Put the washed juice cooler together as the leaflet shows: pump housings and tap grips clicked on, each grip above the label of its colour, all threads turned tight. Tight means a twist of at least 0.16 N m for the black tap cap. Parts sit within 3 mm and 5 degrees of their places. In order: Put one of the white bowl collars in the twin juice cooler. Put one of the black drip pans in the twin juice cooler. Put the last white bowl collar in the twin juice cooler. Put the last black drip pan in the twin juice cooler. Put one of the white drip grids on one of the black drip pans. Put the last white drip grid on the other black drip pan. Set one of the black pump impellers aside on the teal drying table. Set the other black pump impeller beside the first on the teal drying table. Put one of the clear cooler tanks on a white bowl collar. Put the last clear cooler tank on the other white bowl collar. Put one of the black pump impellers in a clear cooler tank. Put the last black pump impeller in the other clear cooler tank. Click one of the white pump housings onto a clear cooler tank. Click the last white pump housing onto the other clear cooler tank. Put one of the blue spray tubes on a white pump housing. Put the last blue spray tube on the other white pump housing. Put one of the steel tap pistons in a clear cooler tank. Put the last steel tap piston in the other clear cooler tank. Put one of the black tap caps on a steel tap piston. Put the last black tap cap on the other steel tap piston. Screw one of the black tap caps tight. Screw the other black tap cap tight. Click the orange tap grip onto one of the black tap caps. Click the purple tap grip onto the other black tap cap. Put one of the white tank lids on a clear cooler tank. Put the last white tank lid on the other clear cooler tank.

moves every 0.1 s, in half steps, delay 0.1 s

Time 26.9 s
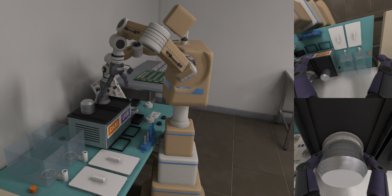C521 R427659648477597509466500406096t500443647i500555647e489570664 L468596518493600504451500413126t500594633i500406634e512526478

hold
Rt500504500i500493501
Rt500499500i500499500
Rt500498500i500502500
Rt500496500i500504500
Rt500490500i500511500
Rt500489500i500513500
Ri500513499
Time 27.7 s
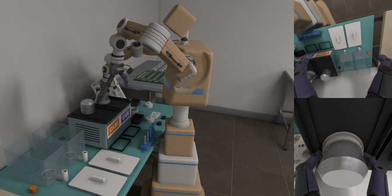C521 R427659648477597509466500406109t500434646i500559648e489570664 L468596518493600504451500413126t500594633i500406634e512526478

Ri500514498
Ri500516496
Rt500500499i500517495
Ri500519494
Ri500521493
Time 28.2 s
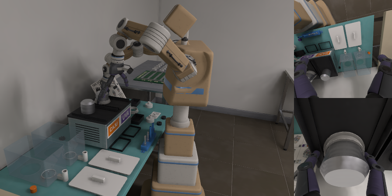C521 R427658649477597508466500406115t500430646i500561649e489570665 L468596518493600504451500413126t500594633i500406634e512526478

Ri500522493
Rt500499500i500523492
R501500494i500525491
Rt500498500i500526490
Ri500527488
R499484493t500488496i500537482
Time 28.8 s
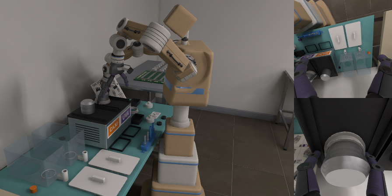C521 R427658649477597509466501406115t500431647i500562649e489570665 L468596518493600504451500413126t500594633i500406634e512526478

R499456493t500486494i500540480
R504426499t500489496i500520490
R508404507t500498499i500492504
R511396514t500502501i500482510e509432511
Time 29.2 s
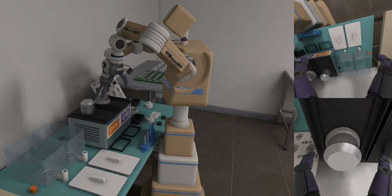C521 R427648648477597509467500406127t500418642i500597634e489564666 L468596518493600504451500413126t500594633i500406634e512526478

R516392526499500498500i500485508
R525418547t500501501i500492504
R534452575
R542492592500500497500
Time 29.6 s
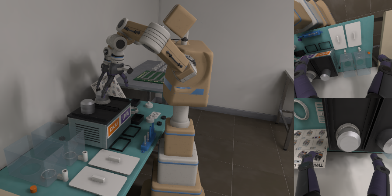C521 R430629655476597508467500406127t500420643i500580643e492550673 L468596518493600504451500413126t500594633i500406634e512526478

R545524595
R543542589499498498500
R542550584499498498500
R543554583e529524566
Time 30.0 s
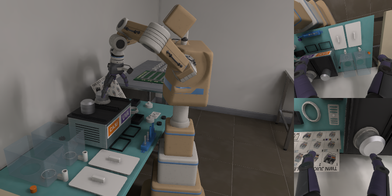C521 R438634674477597507468500405127t500420643i500579643e497550694 L468596518493600504451500413126t500594633i500406634e513526478

R542556582499500498500
R542554582
R543556583
R542556582
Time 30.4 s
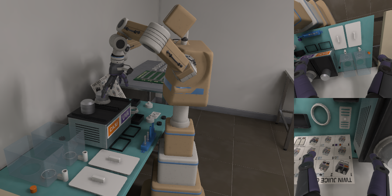C521 R447647692478597507468499405127t500420643i500579643e505556709 L468596518493600504451500413126t500594633i500406634e512526478

R542554579500498500500
R543554580
R543552580500500500500
R543550580
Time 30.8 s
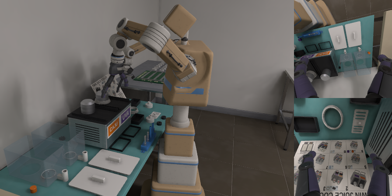C521 R456660710479597507469499405127t500420643i500579643e515564720 L468596518493600504451500413126t500594633i500406634e512526478

R545550582502500499500
R545550582
R545550582500500500500e536538520
R546550584e534538517
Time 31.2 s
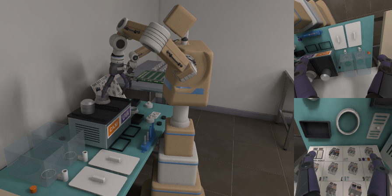C521 R465672728480598507469500405127t500420643i500579643e523570726 L468596518493600504451500413126t500594633i500406634e512526478

R546550581500500500500
R544550578500498500500
R544554578
R537554563
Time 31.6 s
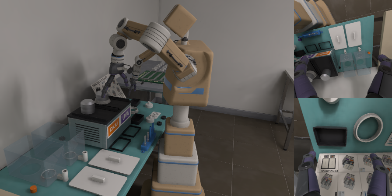C521 R474684746480598506469499405127t500420643i500579643e529578729 L468596518493600504451500413126t500594633i500406634e512526478

R525550541
R516536520
R507516505
R502500499
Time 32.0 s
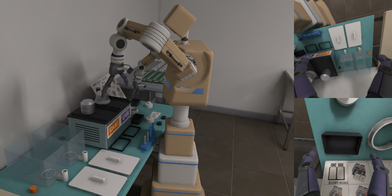C521 R479693754480598506470499405127t500420643i500579643e528586727 L468596518493600504451500413126t500594633i500406634e512526478

hold
hold
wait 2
R501494494
R499494493
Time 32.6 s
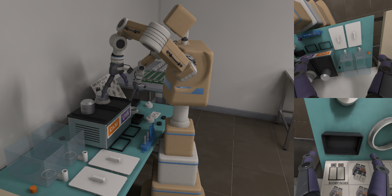C521 R479694754480598506469500405127t500420643i500579643e528586726 L468596518493600504451500413126t500594633i500406634e512526478

hold
hold
hold
R503516500
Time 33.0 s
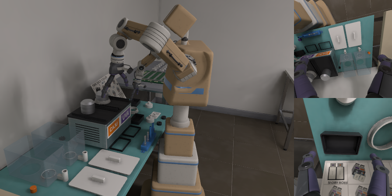C521 R479693754480598506469500405127t500420643i500579643e528586727 L468596518493600504451500413126t500594633i500406634e512526478

R505534503
R505540503
R504538502
R503536500
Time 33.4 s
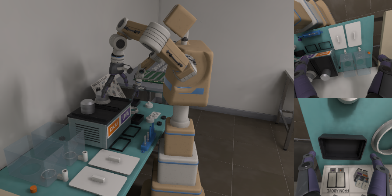C521 R479701754480598506470499405127t500420643i500579643e526592723 L468596518493600504451500413126t500594633i500406634e512526478

R502532499
R500518497
hold
hold
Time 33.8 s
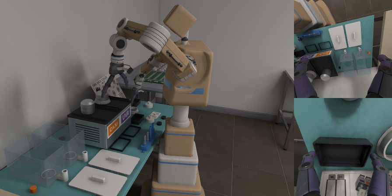C521 R479707755480598506469499405127t500420643i500579643e524601717 L468596518493600504451500413126t500594633i500406634e512526478

hold
R503496498
Rt500504503i500495503
hold
Rt500505502i500495503
Rt500505500i500495501
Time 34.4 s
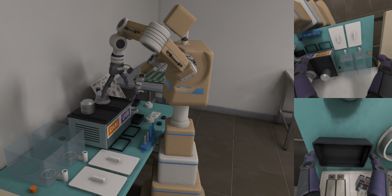C521 R479707755480598506469500405127t500423645i500577645e524601717 L468596518493600504451500413126t500594633i500406634e512526478

Rt500500499i500494500
Ri500498500
Rt500502501i500496502
Rt500509504i500492504
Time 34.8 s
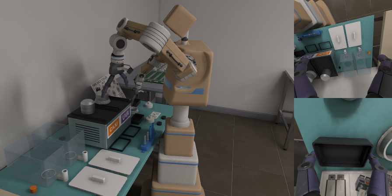C521 R479707755480598506469500405127t500424645i500571646e524601717 L468596518493600504451500413126t500594633i500406634e512526478

Rt500510504i500486505
Rt500508503
Rt500509503i500484504
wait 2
R502474499t500510503i500486503
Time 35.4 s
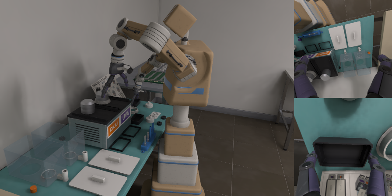C521 R479707755480598506469500405127t500426646i500570648e524601717 L468596518493600504451500413126t500594633i500406634e512526478

R503454495
R508444478
R514442453
R520446425
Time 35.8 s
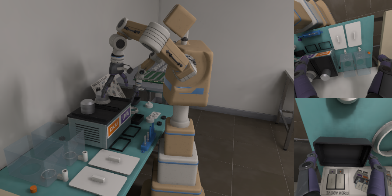C521 R480700753480598507469500405127t500427646i500571647e527591724 L468596518493600504451500413126t500594633i500406634e512526478

R524452404499500498500e532450528
R526460398e521464517
R527468396
R529474395
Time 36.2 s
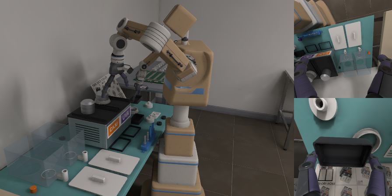C521 R484690735480598507469501405127t500427646i500571647e536580731 L468596518493600504451500413126t500594633i500406634e512526478

R529478392
R531482394500502500500
R529484392
R528488391e458510482
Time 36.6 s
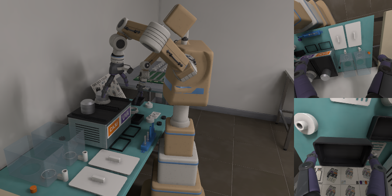C521 R490686713480598507468501405127t500427646i500571647e537579732 L468596518493600504451500413126t500594633i500406634e512526478

R529492392e443512474
R528494394e433520461
R525498393e423526449
R522502390e414534430
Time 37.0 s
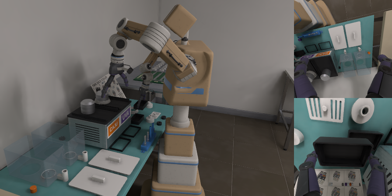C521 R496684690480598507468501405127t500427646i500571647e526582726 L468596518493600504451500413126t500594633i500406634e512526478

R520504390e410536413
R512506393499502498500e416534401
R508510391e425536386
R498514389500502500500t500508503i500484504e436536377
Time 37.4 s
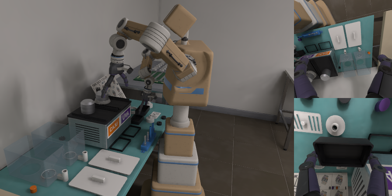C521 R500686667480598507468500405127t500427646i500571647e508590709 L468596518493600504451500413126t500594633i500406634e512526478

R488516395e453530384
R473518399e468522395
R459522407e482518410
R444526420e489514425
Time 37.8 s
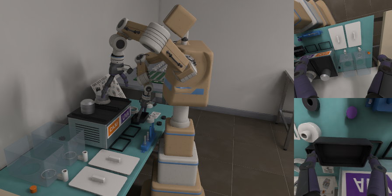C521 R497690643481598507467501406127t500426646i500570647e497597683 L468596518493600504451500413126t500594633i500406634e512526478

R435530434498502501500e494512438
R444534458
R460534478
R479520493
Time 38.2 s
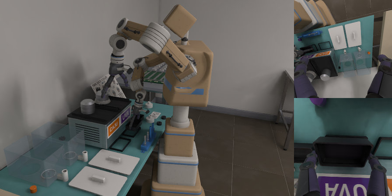C521 R484697629481598508466501406127t500426646i500570647e496600669 L468596518493600504451500413126t500594633i500406634e512526478

hold
hold
hold
hold
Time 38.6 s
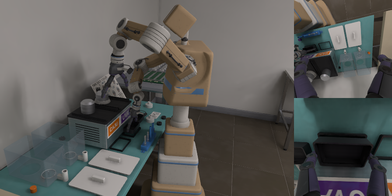C521 R481700627481598507466500406127t500426646i500570647e496601667 L468596518493600504451500413126t500594633i500406634e512526478

hold
R501498504
R502500506
hold
hold
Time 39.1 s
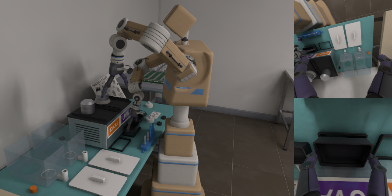C521 R481700628480598507466500406127t500426646i500570647e496601668 L468596518493600504451500413126t500594633i500406634e512526478

hold
R502504503
R502512503501500502500
R502516503
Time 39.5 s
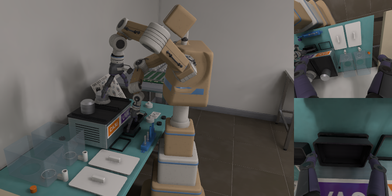C521 R481702628480598507466500406127t500426646i500570647e497602668 L468596518493600504451500413126t500594633i500406634e512526478

R501518502
R503518500
R503514500
R502508503
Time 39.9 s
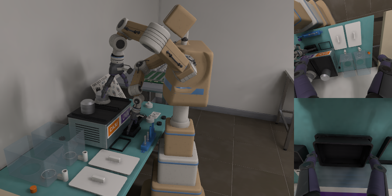C521 R481706628480598508466501406127t500426646i500570647e498604667 L468596518493600504451500413126t500594633i500406634e512526478

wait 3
Rt500504501i500492502
Rt500501500i500500501
Rt500498499i500502500
Rt500496498i500504499
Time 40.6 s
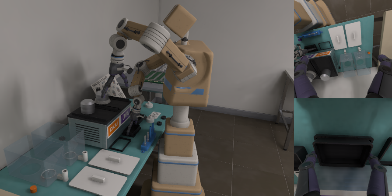C521 R481707629480598508466500406127t500425646i500572647e498605667 L468596518493600504451500413126t500594633i500406634e512526478

Rt500494497i500506497
Ri500507497
R503498500t500498499i500505498
Ri500502499
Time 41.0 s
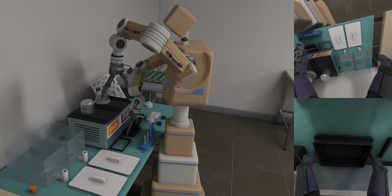C521 R481707628480598508466500406127t500420643i500578644e498605667 L468596518493600504451500413126t500594633i500406634e512526478

hold
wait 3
R501488502
R501474502
R501464502
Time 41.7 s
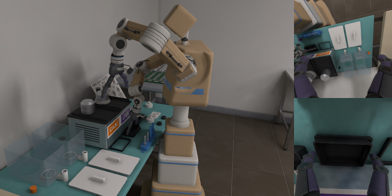C521 R481705628480598508466500406127t500420643i500579644e498605667 L468596518493600504451500413126t500594633i500406634e512526478

R503464500
R501472502
hold
hold
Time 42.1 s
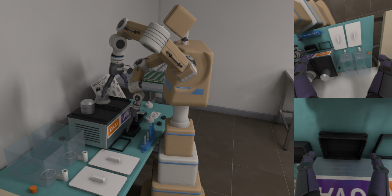C521 R481699628480598507466500406127t500420643i500579644e496601668 L468596518493600504451500413126t500594633i500406634e512526478

hold
R508482527501500502500t500508503i500495503e495484522
R515470554e494474551
R527474578i500495502
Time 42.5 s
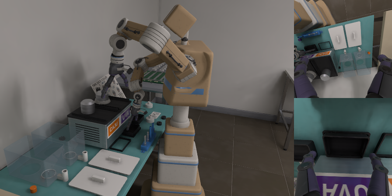C521 R482697632479597508466501406127t500424645i500577645e496600670 L468596518493600504451500413126t500594633i500406634e512526478

R539482594500500503500t500502501i500494501
R547492601
R547498601
R543498602t500502501i500497501e542482594
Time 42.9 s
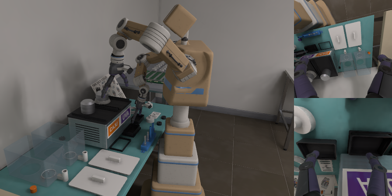C521 R490694652478597508467500406126t500428646i500570647e499597689 L468596518493600504451500413126t500594633i500406634e512526478

R534498603501500502500t500506502i500492503e550474595
R519498610t500501501i500497501e563468598
R504496612t500503501i500493502e576470595
R488494610t500506501i500489502e580474585
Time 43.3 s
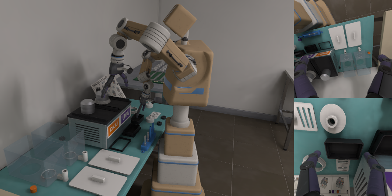C521 R495694675477597509466501406119t500431648i500565649e510592710 L468596518493600504451500413126t500594633i500406634e512526478

R472492606500500503500i500489502e568472563
R461490602t500496498i500508497
R454490600
R449492594501500502500
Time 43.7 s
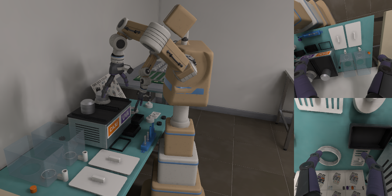C521 R488693697476597508466500406112t500433648i500561649e525586725 L468596518493600504451500413126t500594633i500406634e512526478

R447496588t500498499
R453504573
R465510553
R483508527501500502500
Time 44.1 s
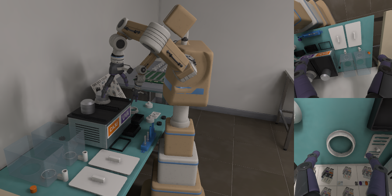C521 R478694715476597509466500406124t500429646i500569646e527584727 L468596518493600504451500413126t500594633i500406634e512526478

R495502507
hold
R502496499
R502500499
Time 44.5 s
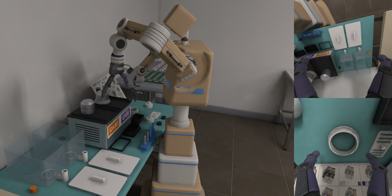C521 R476695717475597509467500406124t500429646i500569646e527584726 L468596518493600504451500413126t500594633i500406634e512526478

R500516497
R499532496
R501540494
R502540496e480526478
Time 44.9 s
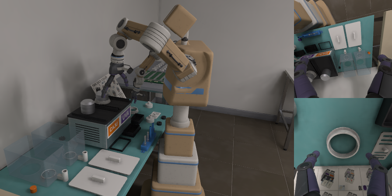C521 R476700716476597509466500406124t500429646i500569646e525587725 L468596518493600504451500413126t500594633i500406634e512526478

R502536499
R502532499
R503518498
R502504499
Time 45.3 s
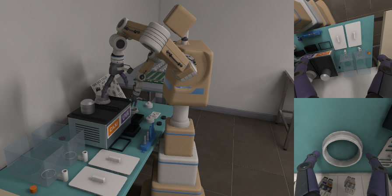C521 R476708716476597509466500406124t500429646i500569646e522593720 L468596518493600504451500413126t500594633i500406634e512526478

hold
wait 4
R503496498
hold
hold
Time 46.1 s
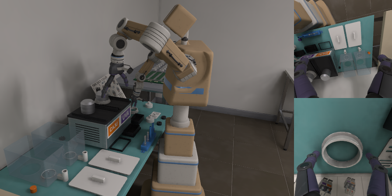C521 R476708716475596509466500406124t500429646i500569646e522593720 L468596518493600504451500413126t500594633i500406634e512526478

hold
Rt500506500i500495500
hold
Rt500505500i500495500
Rt500503500i500495500
Ri500495500
Rt500502500i500495500
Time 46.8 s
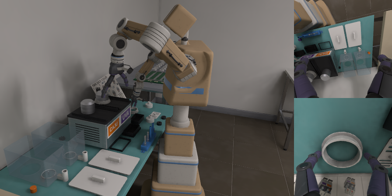C521 R476708716475596509466500406111t500436646i500563647e522593720 L468596518493600504451500413126t500594633i500406634e512526478

Rt500503500i500495500
Rt500503500i500495500
Rt500503500i500495500
Rt500503500i500495500
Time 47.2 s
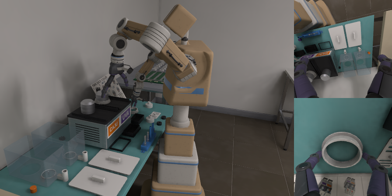C521 R476708716475597509466500406102t500439646i500557646e522593720 L468596518493600504451500413126t500594633i500406634e512526478

Rt500502500i500499500
Ri500494501
Rt500506501i500489501
Rt500509501i500484501
hold
Rt500511501i500485500
Ri500485500
Rt500511501
hold
R502484499
R502464499500498500500
